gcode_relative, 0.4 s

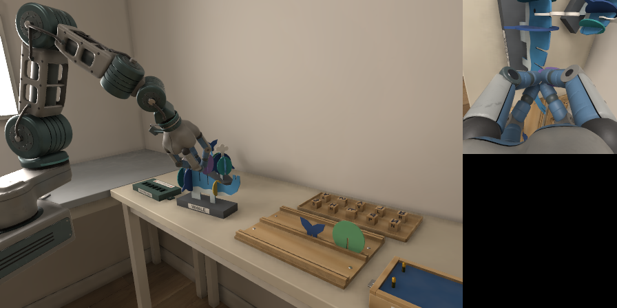R 440 -299 148, 53 -16 -84, 38 -84 40, 2, tips 0 -9 157, 13 0 158, 0 12 158, -13 0 157. Base. Camera -316 -695 383, 91 35 -24, 35 -94 -6

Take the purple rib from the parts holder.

G91 G1 X-0.9 Y0.0 Z-16.5 A-1.1 B-1.6 C0.6 S0.0
